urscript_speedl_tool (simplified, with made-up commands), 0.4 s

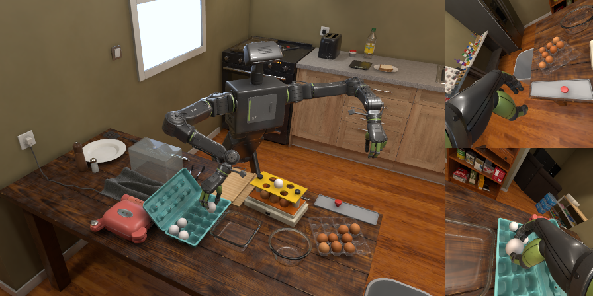R -43 1002 1183, -7 99 -11, -80 -12 -59, 33, tips 15 23 124, 23 71 125, 6 71 125, -10 43 56, -22 42 51. L 682 857 1379, 0 100 0, -5 0 100, 34, tips 15 -22 124, 24 -71 125, 6 -71 125, -10 -40 66, -21 -39 60. Base. Camera 1910, 0 52 86, 100 -1 0

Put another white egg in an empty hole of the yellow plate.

right: speedl(in_tool([0.071, -0.206, -0.098, -0.07, 0.08, -0.51]), a=5)
right: rq_move(206)
right: set_thumb([0.000, 0.000, 0.000])
right: set_index([0.000, 0.000, 0.000])
right: set_middle([0.000, 0.000, 0.000])
right: set_ring([0.000, 0.000, 0.000])
right: set_little([0.000, 0.000, 0.000])
left: speedl(in_tool([-0.001, 0.000, 0.000, 0.00, 0.00, 0.00]), a=5)
left: rq_move(165)
left: set_thumb([0.000, 0.000, 0.000])
left: set_index([0.000, 0.000, 0.000])
left: set_middle([0.000, 0.000, 0.000])
left: set_ring([0.000, 0.000, 0.000])
left: set_little([0.000, 0.000, 0.000])
set_base([0.000, 0.000, 0.000])
